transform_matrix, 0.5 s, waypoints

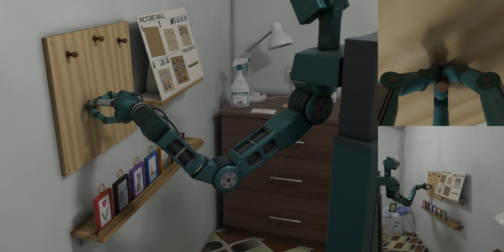R 510 501 1121, 89 46 -1, -40 77 -50, 4, tips 0 -10 151, 10 6 151, -8 5 151. Base. Camera -630 1132 1473, 71 -63 -32, -67 -74 -4
matrix: 0.216 -0.401 0.890 0.510 -0.449 0.769 0.455 0.501 -0.867 -0.498 -0.014 1.121; gripper: 0.004; thumb: 0.000 -0.010 0.151; index: 0.010 0.006 0.151; middle: -0.008 0.005 0.151
base: 0.000 0.000 0.000

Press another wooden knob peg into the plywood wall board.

matrix: 0.215 -0.401 0.891 0.508 -0.450 0.769 0.454 0.500 -0.867 -0.499 -0.015 1.121; gripper: 0.009; thumb: 0.000 -0.013 0.151; index: 0.013 0.007 0.151; middle: -0.010 0.006 0.152
